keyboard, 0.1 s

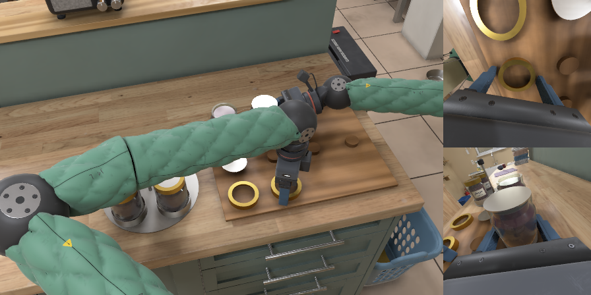R 73 764 758, -94 26 -20, -21 0 98, 71. L 117 786 568, 0 100 0, 24 0 97, 84. Camera 811, -3 75 66, 100 5 0

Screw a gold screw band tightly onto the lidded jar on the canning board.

R> x10 L> f1 x19
